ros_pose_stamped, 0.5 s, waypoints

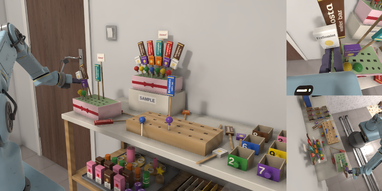R 664 463 151, 95 -19 -23, -9 -92 38, 7. Base. Camera -96 -557 391, 76 60 -25, 62 -78 1
pose: {position: {x: 0.6636, y: 0.4628, z: 0.1512}, orientation: {x: 0.781, y: 0.081, z: 0.592, w: 0.183}}
gripper: {position: 0.0065}
base: {forward: 0.0000, left: 0.0000, turn_left: 0.000}

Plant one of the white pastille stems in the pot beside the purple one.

pose: {position: {x: 0.6628, y: 0.4599, z: 0.1438}, orientation: {x: 0.781, y: 0.081, z: 0.592, w: 0.183}}
gripper: {position: 0.0003}
